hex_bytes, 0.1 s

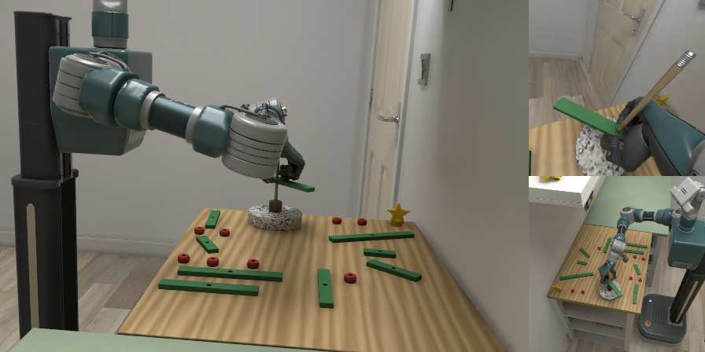R 47 302 1340, -18 96 20, 76 1 65, 11, tips 17 28 106, 18 63 108, 6 44 67, -10 42 60, -22 41 54. Base. Camera 409, 1 21 98, 100 -5 0

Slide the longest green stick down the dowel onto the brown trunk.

7D6802894800800800EC8800800800800800800800800800800800800800800800800800800
